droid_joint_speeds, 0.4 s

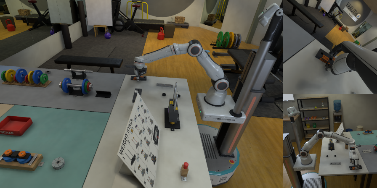R joints 2 38 77 -71 83 79, 721 -180 22, -2 -11 -99, 6 -99 11, 63, tips 24 56 176, 30 140 178, 6 140 178, -14 53 83, -30 54 77. Torso joints 408. Base. Camera 580 1229 807, 6 -83 -56, -100 -9 3

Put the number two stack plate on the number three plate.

[0.00, 0.01, -0.01, 0.00, 0.00, 0.00, 0.60, -0.001, 0.013, -0.009, -0.001, -0.016, 0.000, 0.000, -0.028, 0.000, 0.000, 0.000, 0.000, 0.000, 0.000, 0.000, 0.000, 0.000, 0.000, 0.000]
